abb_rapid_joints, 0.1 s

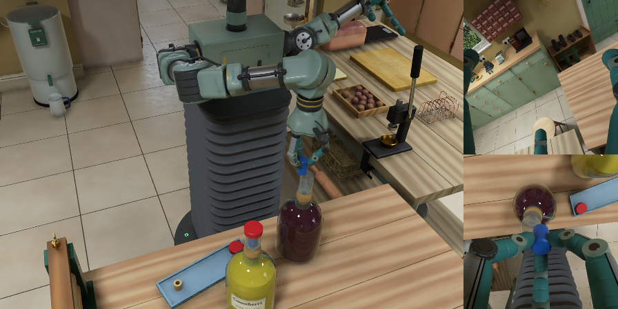R joints 110 9 -87 66 -123 127 -39, 563 -25 344, 6 -1 -100, -60 -80 -3, 18, tips 0 -17 146, 15 9 146, -15 9 146. L joints 34 109 31 138 -115 84 -57, 346 348 588, 97 0 -23, -1 -100 -4, 142, tips 0 82 147, 71 -41 147, -71 -41 147. Torso joints 383. Base. Camera 1276 -485 1027, -73 28 -63, 35 94 0
T_ROB_R: MoveAbsJ [109.5,9.0,-86.8,66.4,-123.0,127.2,-39.3], vmax, fine, tool0;
T_ROB_R: g_MoveTo 18.2;
T_ROB_R: Set_thumb [0.0,-16.6,145.9];
T_ROB_R: Set_index [15.2,8.6,146.1];
T_ROB_R: Set_middle [-15.0,8.8,146.2];
T_ROB_L: MoveAbsJ [33.6,108.8,31.5,138.4,-115.0,84.2,-56.7], vmax, fine, tool0;
T_ROB_L: g_MoveTo 142.1;
T_ROB_L: Set_thumb [0.0,82.0,146.6];
T_ROB_L: Set_index [71.1,-41.0,146.5];
T_ROB_L: Set_middle [-71.1,-41.0,146.5];
Set_torso [383.0];
Set_base [0.0,0.0,0.0];

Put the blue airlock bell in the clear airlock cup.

T_ROB_R: MoveAbsJ [109.9,4.5,-88.9,58.8,-121.4,129.0,-43.1], vmax, fine, tool0;
T_ROB_R: g_MoveTo 3.3;
T_ROB_R: Set_thumb [0.0,-8.4,142.0];
T_ROB_R: Set_index [3.2,2.6,140.1];
T_ROB_R: Set_middle [-4.0,1.6,140.2];
T_ROB_L: MoveAbsJ [33.4,109.1,31.7,138.5,-114.8,84.0,-56.4], vmax, fine, tool0;
